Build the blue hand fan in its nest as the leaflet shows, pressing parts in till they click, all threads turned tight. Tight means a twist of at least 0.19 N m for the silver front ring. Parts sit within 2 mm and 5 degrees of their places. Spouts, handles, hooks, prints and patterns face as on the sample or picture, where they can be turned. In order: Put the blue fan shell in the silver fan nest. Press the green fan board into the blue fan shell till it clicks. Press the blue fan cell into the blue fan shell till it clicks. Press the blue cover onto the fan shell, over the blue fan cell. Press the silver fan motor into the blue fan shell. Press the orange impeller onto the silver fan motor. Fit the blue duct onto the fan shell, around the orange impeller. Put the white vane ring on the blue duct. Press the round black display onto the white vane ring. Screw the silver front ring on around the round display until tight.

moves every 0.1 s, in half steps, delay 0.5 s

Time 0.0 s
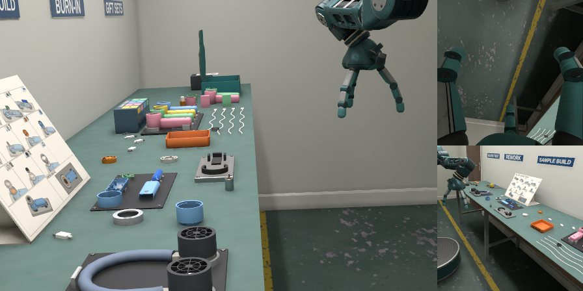C512 R586555603500600500405500532148t500416653i573542653m427542653e590492546

hold
R498492501500494500500t500506500i495497500m505497500
R497482505500484500500t500512500i490494500m510494500
R494474505500470500500t500511500i490494500m510494500
R490474503500458500500t500509500i491495500m509495500
R485478497500446500500t500506500i491495500m509495500
R482482491500438500500t500505500i491495500m509495500
R482484481499436498500t500505500i491495500m509495500
R482484468499436498500t500507500i491495500m509495500
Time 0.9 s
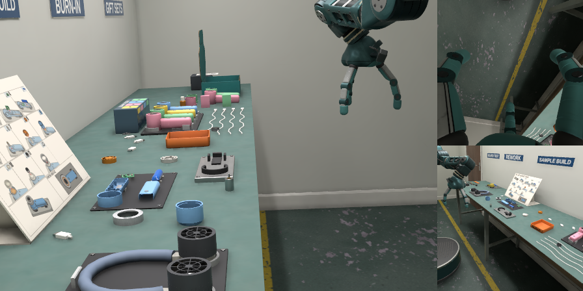C512 R585552604500600500402500521131t500426653i564537653m436537653e589493545

R478486445500436500500t500508500i491495500m510495500
R475486419500434500500t500508500i490494500m510494500
R472486396500438500500t500508500i490494500m510494500
R471486379500440500500t500508500i490494500m510494500
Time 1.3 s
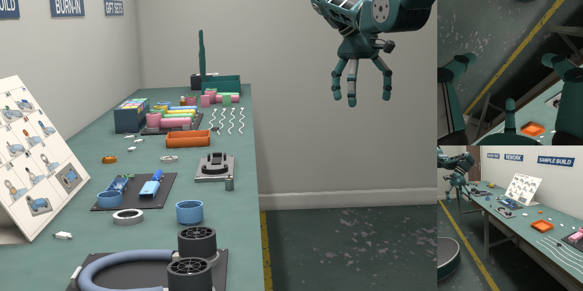C512 R582547602500600499402500479111t500433653i554531653m446531653e589499538

R470490372498442501500t500508500i496497500m504497500
R470494369498440501500t500508500i495497500m505497500
R470496372497438500500t500511500
R471496374497436500500t500506499i491495498m509495498
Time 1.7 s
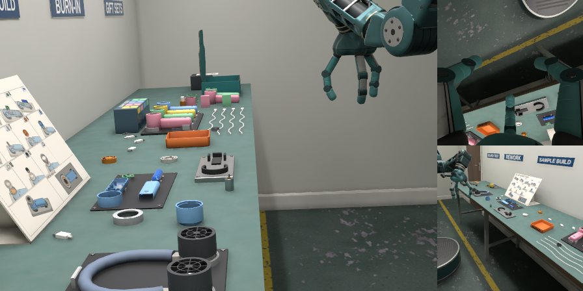C512 R577544587501600500422501437087t500443653i543525653m457525653e591511521

R468498373497438500500t500521494i472484489m527484489
R469498370498442501500t500503500i501500500m499500500
R470500369497446503500
R472500368497450503500
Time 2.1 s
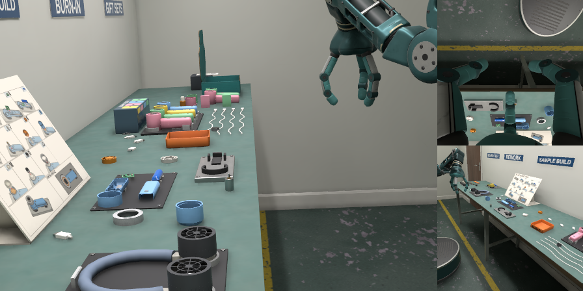C512 R571543560501600500456501410070t500454653i536521653m464521653e598519500

R473502369496452501500
R475502368497454500500
R473504367496452501500
R473506367496448501500
